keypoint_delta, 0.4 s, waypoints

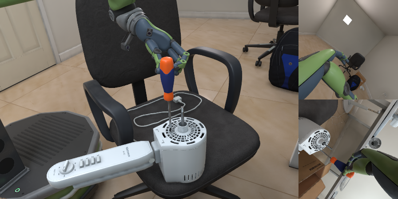R -4 217 512, -6 18 -98, 96 26 -1, 21, tips 26 49 144, 23 87 145, 6 83 147. L -294 -27 1282, 96 27 -11, -15 12 -98, 118, tips 15 27 141, 23 -110 144, 6 -110 144. Camera 987, -5 52 86, 100 10 0

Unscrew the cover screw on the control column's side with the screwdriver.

R484507500540505497511498503t501535487i500478497m500485496 L500500500
